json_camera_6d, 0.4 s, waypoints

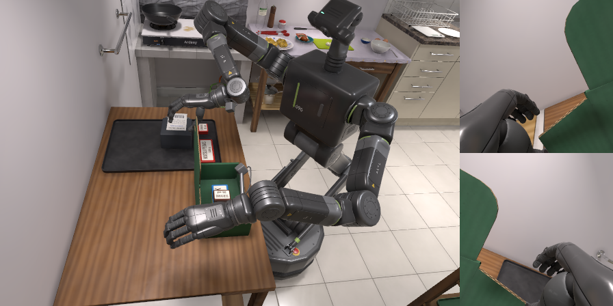R -165 -100 978, -54 71 45, -84 -43 -33, 57, tips 15 11 124, 21 83 126, 5 82 125, -12 83 121, -28 85 109. L -114 191 704, -56 60 58, 80 19 57, 55, tips 15 -12 124, 21 -82 125, 4 -82 125, -12 -83 122, -27 -84 109. Base. Camera 801, 10 -73 -68
{"right": {"position": [-0.165, -0.100, 0.978], "rotation": [0.039, 0.557, -0.830, -0.842, -0.429, -0.328], "gripper": 0.057, "thumb": [0.015, 0.011, 0.124], "index": [0.021, 0.083, 0.126], "middle": [0.005, 0.082, 0.125], "ring": [-0.012, 0.083, 0.121], "little": [-0.028, 0.085, 0.109]}, "left": {"position": [-0.114, 0.191, 0.704], "rotation": [-0.232, -0.781, 0.580, 0.799, 0.187, 0.572], "gripper": 0.055, "thumb": [0.015, -0.012, 0.124], "index": [0.021, -0.082, 0.125], "middle": [0.004, -0.082, 0.125], "ring": [-0.012, -0.083, 0.122], "little": [-0.027, -0.084, 0.109]}, "base": [0.000, 0.000, 0.000]}

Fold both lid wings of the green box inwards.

{"right": {"position": [-0.158, -0.094, 0.972], "rotation": [0.039, 0.557, -0.830, -0.841, -0.429, -0.328], "gripper": 0.054, "thumb": [0.015, 0.011, 0.124], "index": [0.021, 0.082, 0.125], "middle": [0.004, 0.082, 0.125], "ring": [-0.013, 0.082, 0.121], "little": [-0.028, 0.085, 0.109]}, "left": {"position": [-0.108, 0.183, 0.713], "rotation": [-0.232, -0.781, 0.580, 0.799, 0.188, 0.571], "gripper": 0.055, "thumb": [0.015, -0.011, 0.125], "index": [0.021, -0.082, 0.125], "middle": [0.004, -0.081, 0.125], "ring": [-0.012, -0.083, 0.122], "little": [-0.027, -0.084, 0.109]}, "base": [0.000, 0.000, 0.000]}
